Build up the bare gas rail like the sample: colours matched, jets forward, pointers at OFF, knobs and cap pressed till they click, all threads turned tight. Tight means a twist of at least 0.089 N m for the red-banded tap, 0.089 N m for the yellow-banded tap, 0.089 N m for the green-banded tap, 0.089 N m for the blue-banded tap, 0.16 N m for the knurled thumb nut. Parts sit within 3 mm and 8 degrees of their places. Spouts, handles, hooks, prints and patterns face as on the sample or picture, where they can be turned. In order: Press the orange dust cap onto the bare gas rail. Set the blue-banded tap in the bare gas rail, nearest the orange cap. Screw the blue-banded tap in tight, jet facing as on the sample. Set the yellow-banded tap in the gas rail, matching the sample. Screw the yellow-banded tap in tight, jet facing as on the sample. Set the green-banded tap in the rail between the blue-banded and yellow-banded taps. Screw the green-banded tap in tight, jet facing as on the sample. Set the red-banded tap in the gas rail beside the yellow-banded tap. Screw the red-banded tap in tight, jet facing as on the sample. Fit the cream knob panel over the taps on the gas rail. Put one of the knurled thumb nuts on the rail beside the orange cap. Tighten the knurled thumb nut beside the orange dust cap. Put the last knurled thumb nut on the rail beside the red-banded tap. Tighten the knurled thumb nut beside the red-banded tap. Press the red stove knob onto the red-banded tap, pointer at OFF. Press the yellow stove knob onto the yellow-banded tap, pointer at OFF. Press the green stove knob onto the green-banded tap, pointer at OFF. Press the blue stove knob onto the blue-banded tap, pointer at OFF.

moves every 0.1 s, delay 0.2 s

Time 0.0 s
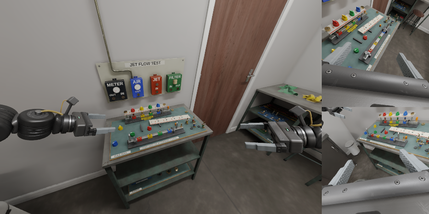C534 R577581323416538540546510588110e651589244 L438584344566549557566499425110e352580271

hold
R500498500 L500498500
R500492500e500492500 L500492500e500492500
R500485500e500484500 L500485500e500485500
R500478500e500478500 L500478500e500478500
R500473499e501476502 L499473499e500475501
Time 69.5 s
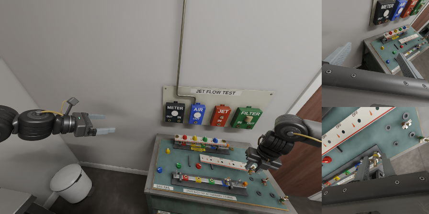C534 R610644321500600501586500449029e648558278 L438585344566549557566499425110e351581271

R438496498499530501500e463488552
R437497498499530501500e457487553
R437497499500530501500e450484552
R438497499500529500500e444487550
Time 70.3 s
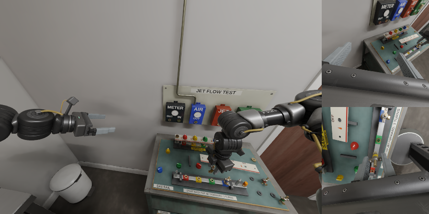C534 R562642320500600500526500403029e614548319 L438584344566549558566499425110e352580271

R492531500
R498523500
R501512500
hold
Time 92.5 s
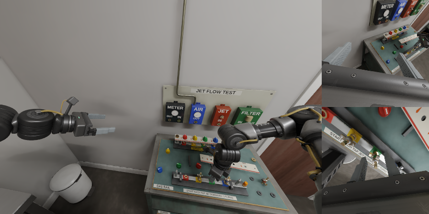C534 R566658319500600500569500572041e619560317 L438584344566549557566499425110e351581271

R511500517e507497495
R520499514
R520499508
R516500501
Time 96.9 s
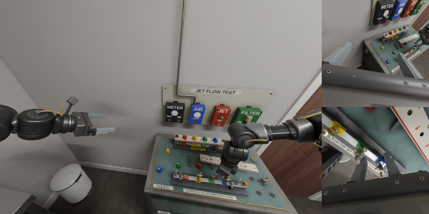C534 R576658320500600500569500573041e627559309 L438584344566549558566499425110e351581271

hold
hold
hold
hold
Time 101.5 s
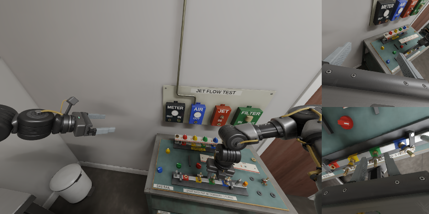C534 R567659318500600500597500475041e620560316 L438584344566549557566499425110e352581271

R503470500
R509462499500500500506
R524468500500498500500
R539483500500496500500
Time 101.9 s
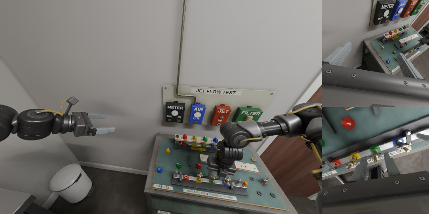C534 R567652318500600500597500474041e621556314 L438584344566549557566499425110e352581271

R552500500500493500500e541501455
R559509501500491500500
R562514500500490500500
R562514500500490500500
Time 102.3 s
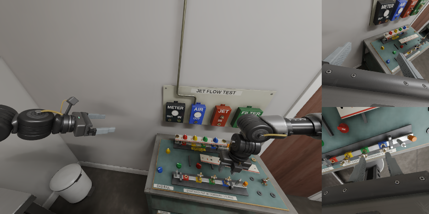C534 R579643318500600500598500478047e635551301 L438584344566549557566499425110e352581271

R561513500500490499500
R561513501500490499500
R561513501500489499500
R561513501500489500500
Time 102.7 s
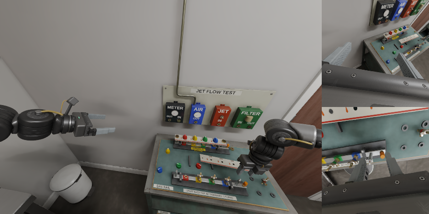C534 R606650318499600500600501493047e647557280 L438584344566549557566499425110e351581271

R558512501501491500500
R552511501501494499500
R537511501500496499500
R520509501500498499500
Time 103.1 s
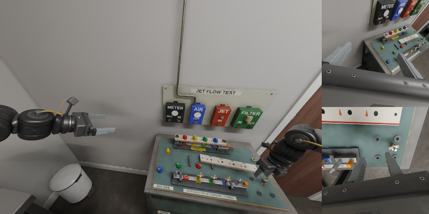C534 R631655318499600500600501507047e652561267 L438585344566549557566499425110e351581271

R507506501
hold
hold
hold
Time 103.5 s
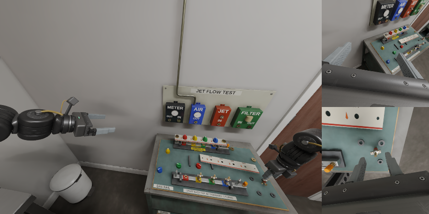C534 R642659318500600500599500511047e652561265 L438585344566549557566499425110e351581271

hold
R500507500
R500513500
R500517500500501500500
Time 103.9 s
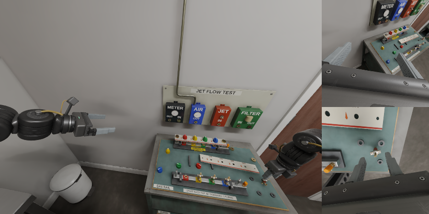C534 R642659318500600500599500511047e652561266 L438584344566549557566499425110e352581271

R500516500
R500515500
R500513499
R500508500
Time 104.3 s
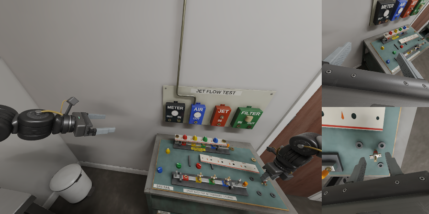C534 R642665318500600500599500510047e652562268 L438585344566549557566499425110e352581271

R500505500501500500475
hold
R500501500500500500500
hold
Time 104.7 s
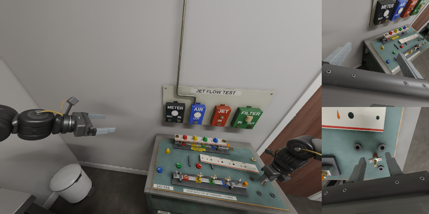C534 R642669318500600500600500510047e651563270 L438585344566549557566499425110e352581271

R500498500
R500491500
R499481500
R496468500500500500490
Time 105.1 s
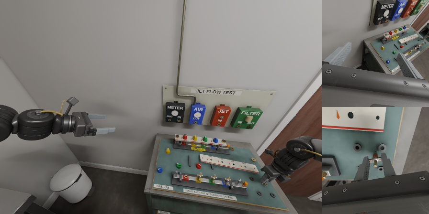C534 R642669318500600500600500510029e651563270 L438585344566549557566499425110e352581271

R490458500
R476460500500504500500
R461469501499509500500
R446480502499517500500
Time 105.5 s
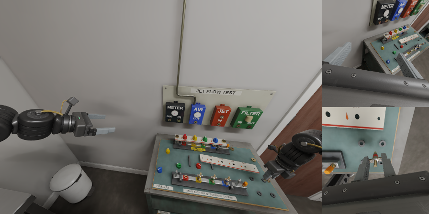C534 R640657319500600500600500510029e652561265 L438584344566549557566499425110e351581271

R438487503499524500500
R435491502500528500500
R435491502500529501500
R434490502500530501500e477491547
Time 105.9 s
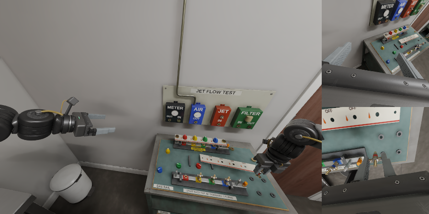C534 R621648319500600500599500488029e651559271 L438585344566549557566499425110e351581271

R434490502499529501500e471485553
R434490502499529501500e463482556
R434491502500530501500e457477556
R434490502500530500500e451477556
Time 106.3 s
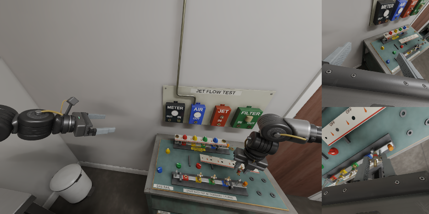C534 R594644320500600500586500449029e642556290 L438584344566549558566499425110e351581271

R435490502500530500500e444482553
R436490502499529501500e443487545
R436491502500529501500e438488541
R437491503500528501500e438489535
